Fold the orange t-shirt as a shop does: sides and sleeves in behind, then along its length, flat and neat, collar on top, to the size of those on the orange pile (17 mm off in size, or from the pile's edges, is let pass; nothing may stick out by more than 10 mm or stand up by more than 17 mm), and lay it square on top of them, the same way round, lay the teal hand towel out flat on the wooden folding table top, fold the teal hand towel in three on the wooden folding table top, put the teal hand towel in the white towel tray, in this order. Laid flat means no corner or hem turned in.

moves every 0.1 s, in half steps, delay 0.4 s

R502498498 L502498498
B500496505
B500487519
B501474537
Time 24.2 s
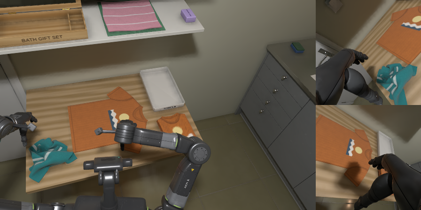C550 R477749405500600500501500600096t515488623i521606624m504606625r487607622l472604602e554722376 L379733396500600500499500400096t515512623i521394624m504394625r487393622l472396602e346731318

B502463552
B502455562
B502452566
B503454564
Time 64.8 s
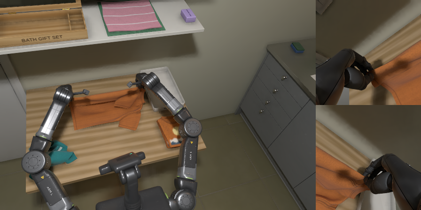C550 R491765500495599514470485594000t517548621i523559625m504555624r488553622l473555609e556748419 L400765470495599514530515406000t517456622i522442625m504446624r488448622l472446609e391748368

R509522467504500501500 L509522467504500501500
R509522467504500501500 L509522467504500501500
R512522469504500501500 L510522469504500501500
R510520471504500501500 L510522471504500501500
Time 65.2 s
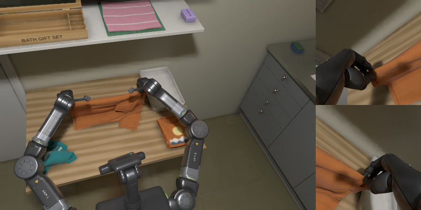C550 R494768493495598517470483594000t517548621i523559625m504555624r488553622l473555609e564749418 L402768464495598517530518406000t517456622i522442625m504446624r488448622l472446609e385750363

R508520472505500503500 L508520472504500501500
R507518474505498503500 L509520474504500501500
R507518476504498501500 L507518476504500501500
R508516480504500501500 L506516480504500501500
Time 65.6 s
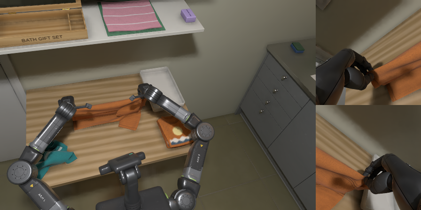C550 R496773488494598520470479593000t517548621i523559625m504555624r488553622l473555609e572752417 L404773458494598520530521407000t517456622i522442625m504446624r488448622l472446609e379752358

R504514483 L505512485
R504508489 L504508489
hold
hold
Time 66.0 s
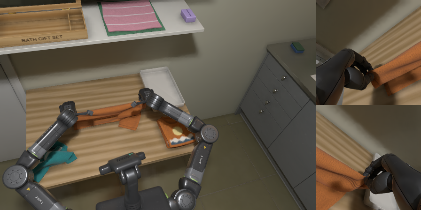C550 R497777483493597523470476592000t517548621i523559625m504555624r488553622l473555609e577754416 L405777454493597523530524408000t517456622i522442625m504446624r488448622l472446609e376754354

hold
hold
hold
hold
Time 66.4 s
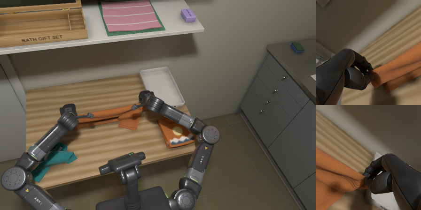C550 R497779482492597524470475592000t517548621i523559625m504555624r488553622l473555609e580755415 L406779452492597524530525408000t517456622i522442625m504446624r488448622l472446609e374755352

L500496498502500502500
R500498498502500500500
R503500493 L502500491
R505502487504500501500 L503502487502500502500
R508502480504500501500 L506504480504500501500
R507504478504500501500 L507504476504500501500
R507504476504500501500 L507504476504500501500e490498484
R507506476504500501500 L505504476504500501500e493498487
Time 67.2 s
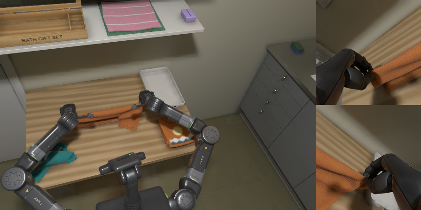C550 R497779482492597524470475592000t517548621i523559625m504555624r488553622l473555609e580755415 L406779452492597525530526408000t517456622i522442625m504446624r488448622l472446609e374755352

R506504478504500501500 L506502478504500501500
R504502483504500501500 L504502481504500501500
R504502489
L503500495
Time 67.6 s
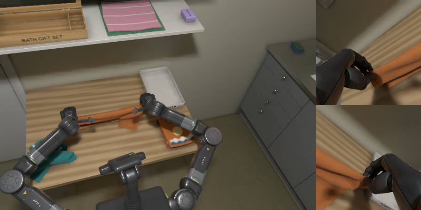C550 R499780478492596527470472591000t517548621i523559625m504555624r488553622l473555609e583756414 L407780448491596528530529409000t517456622i522442625m504446624r488448622l472446609e372756349

hold
hold
hold
hold
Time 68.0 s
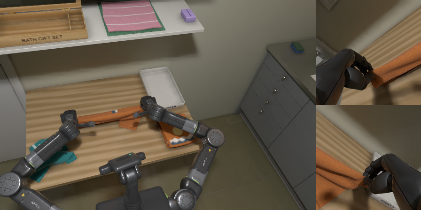C550 R500781475491595530471469590000t517548621i523559625m504555624r488553622l473555609e586757413 L408781445490595530529532410000t517456622i522442625m504446624r488448622l472446609e371756347

hold
R502498491502500502500 L502498491
R505500487 L503500485
R508500480502500502500 L506502478502500502500
R507502478502500502500 L507502478
R507502474502500502500 L507504476502500502500
